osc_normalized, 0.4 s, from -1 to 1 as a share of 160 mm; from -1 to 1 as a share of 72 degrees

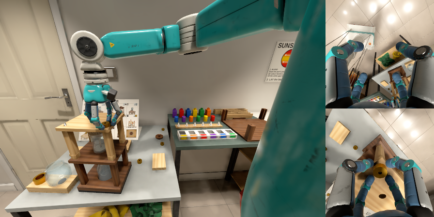R 485 -194 318, 0 0 -100, 73 68 0, 34, tips 0 -24 124, 24 0 123, 0 24 123, -24 0 123. L 307 320 527, 0 0 -100, 63 77 0, 77, tips 0 45 123, 45 0 123, 0 -46 123, -46 0 123. Base. Head -50 20. Camera 136 -71 483, 61 -72 -34, -77 -64 0

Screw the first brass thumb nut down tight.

[0.000, 0.000, 0.000, 0.000, 0.000, 0.000, 0.67, 0.000, 0.051, 0.003, -0.043, 0.000, 0.003, 0.000, -0.039, -0.001, 0.054, 0.000, 0.005, 0.000, 0.000, 0.000, 0.000, 0.000, 0.000, -0.23, 0.000, 0.000, 0.000, 0.000, 0.000, 0.000, 0.000, 0.000, 0.000, 0.000, 0.000, 0.000, 0.000, 0.000, 0.000, 0.000, 0.000]
